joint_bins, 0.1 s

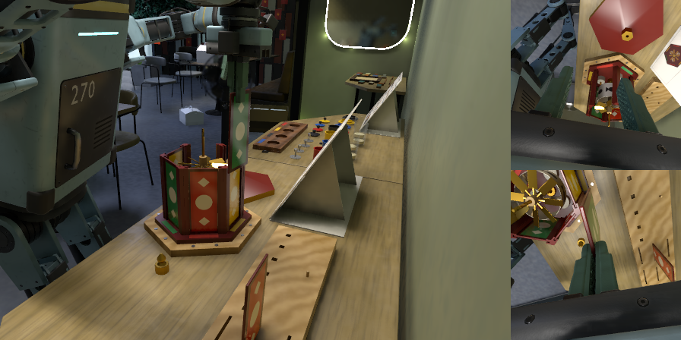R joints 127 29 -98 100 111 -92 2, 438 -115 344, 0 -2 -100, 92 -38 0, 3. L joints 128 78 -103 110 -57 93 -74, 357 353 319, -13 -40 -91, 95 -32 1, 50. Torso joints 496. Base. Camera 533 -796 468, -7 93 -37, 99 10 4

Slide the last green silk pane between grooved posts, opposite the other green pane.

127 115 133 122 128 127 97 0 129 128 129 128 128 129 129 117 127 128 128 128
